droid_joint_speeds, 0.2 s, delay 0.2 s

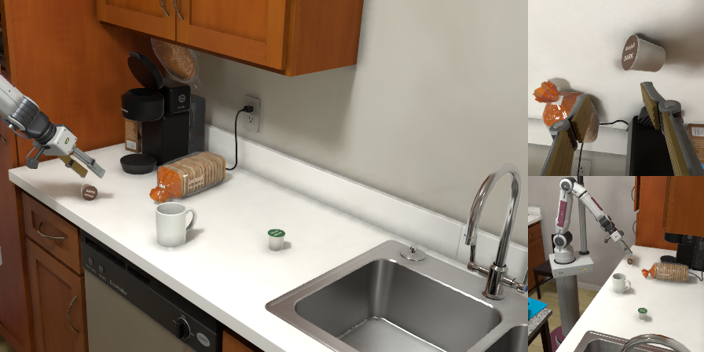R joints -57 6 133 85 -5 -100, 319 417 97, 44 51 -74, -88 40 -24, 61. Camera 993 -1252 819, -9 92 -38, 99 12 6

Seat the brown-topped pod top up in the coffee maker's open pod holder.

[0.36, 0.11, -0.16, -0.62, 0.67, -0.25, 0.57]
